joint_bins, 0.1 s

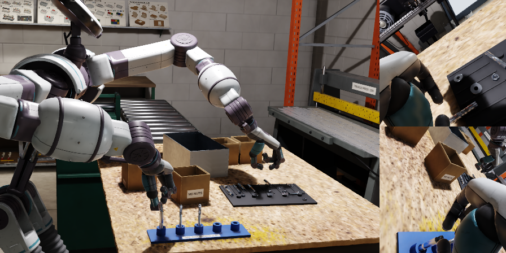R joints 82 106 -77 131 119 -41 -64, 431 -402 93, 20 2 -98, 35 93 9, 7, tips 24 39 133, 26 77 135, 8 54 93. L joints 127 31 -124 101 59 -59 95, 797 97 58, 0 0 -100, -98 -19 0, 10, tips 24 -35 132, 27 -76 134, 9 -55 91. Torso joints 500. Base. Camera 482 -1726 615, 1 98 -21, 100 0 4

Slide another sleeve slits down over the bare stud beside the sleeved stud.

128 128 128 128 128 128 128 14 128 128 128 128 128 128 128 128 128 128 128 128 128 128 128 128 23 128 129 128 128 129 128 128 128 128 128 128 128 128
